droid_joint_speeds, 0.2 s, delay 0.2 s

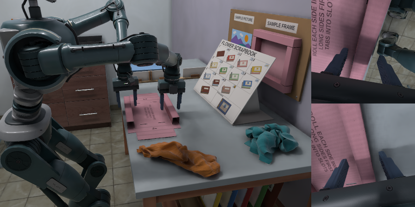R joints 95 14 -114 75 -76 71 -28, 511 -55 33, -5 1 -100, 100 -9 -5, 63. L joints 111 11 -126 117 -84 53 4, 333 28 35, 1 0 -100, -100 6 -1, 61. Torso joints 345. Base. Camera 204 -1023 503, 22 89 -41, 97 -25 -2

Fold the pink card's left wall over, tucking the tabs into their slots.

[0.04, 0.28, 0.04, 0.28, -0.13, 0.03, -1.03, 0.37, 0.10, 0.48, -0.12, 0.29, -0.15, 0.01, -1.21, 0.37, 0.002, 0.000, 0.000, 0.00]
